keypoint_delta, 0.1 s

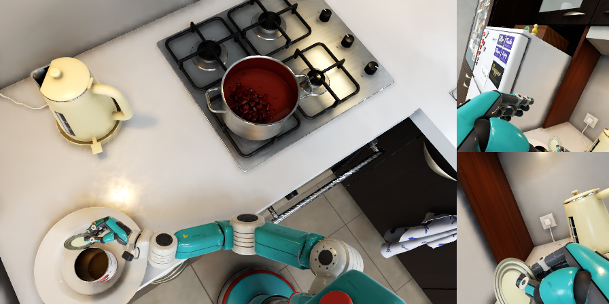R -250 800 99, -93 17 -32, -34 -16 93, 0, tips 11 28 81, 12 35 83, 2 32 82, -8 28 80, -17 30 72. L -18 565 -118, -37 21 90, 93 11 35, 63, tips 10 8 81, 14 -69 82, 3 -70 83, -8 -70 80, -19 -69 68. Camera 953, 6 93 35, 100 -7 0

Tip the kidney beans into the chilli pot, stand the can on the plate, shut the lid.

R505505487498503505496491510t499514494i502488495m500499500r500499500l500500500 L500500500
